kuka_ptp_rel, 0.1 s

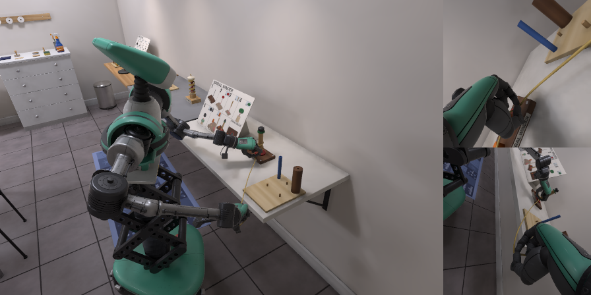R joints 75 100 -88 107 137 -53 -107, 391 -388 58, 30 6 -95, 10 99 9, 0, tips 18 40 107, 19 53 109, 7 45 63, -10 43 56, -22 42 51. L joints 25 28 -45 115 -20 -65 38, 546 92 40, 50 21 -84, -85 27 -45, 0, tips 18 -39 106, 19 -52 108, 7 -45 64, -10 -43 57, -22 -41 51. Torso joints 230. Base. Camera 299 -1115 840, 5 85 -52, 100 -8 -4

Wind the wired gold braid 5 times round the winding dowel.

L: GRIP(8.1)
L: SET_thumb({thumb_x 0.0, thumb_y 3.8, thumb_z 0.6})
L: SET_index({index_x 0.0, index_y -4.0, index_z 0.0})
L: SET_middle({middle_x 0.0, middle_y 0.6, middle_z 3.4})
L: SET_ring({ring_x 0.1, ring_y 1.0, ring_z 2.9})
L: SET_little({little_x 0.0, little_y 0.9, little_z 2.6})
